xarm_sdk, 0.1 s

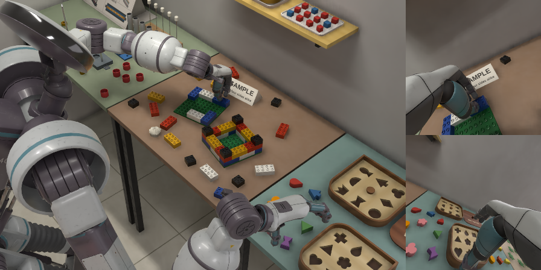R 599 -497 187, 37 -4 -93, 92 -11 37, 119, tips 21 -14 152, 30 130 154, 6 130 155. L 784 242 52, 7 3 -100, -88 -47 -8, 10, tips 21 -43 153, 30 -72 154, 5 -74 154. Base. Camera 4 -1107 1281, 34 65 -68, 89 -46 -1
right.set_servo_cartesian([599.3, -496.6, 186.8, 158.0, -0.1, 83.2])
right.set_gripper_position(850)
right.move_thumb(21.3, -13.6, 151.9)
right.move_index(29.9, 129.6, 153.6)
right.move_middle(5.8, 130.3, 154.5)
left.set_servo_cartesian([783.9, 241.5, 51.8, -175.6, -0.5, -61.9])
left.set_gripper_position(70)
left.move_thumb(21.2, -43.1, 152.6)
left.move_index(29.9, -72.4, 153.9)
left.move_middle(5.4, -74.1, 154.0)
base.move(0.0, 0.0, 0.0)

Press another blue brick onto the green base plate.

right.set_servo_cartesian([598.5, -496.9, 187.0, 158.0, -0.1, 83.2])
right.move_thumb(21.2, -13.5, 151.9)
right.move_index(30.0, 129.5, 153.6)
right.move_middle(5.7, 130.2, 154.5)
left.set_servo_cartesian([782.5, 239.8, 68.8, -175.6, -0.5, -61.9])
left.set_gripper_position(112)
left.move_thumb(21.2, -39.8, 153.7)
left.move_index(29.6, -75.8, 154.9)
left.move_middle(5.4, -76.0, 154.9)
base.move(-0.2, 0.0, 0.0)
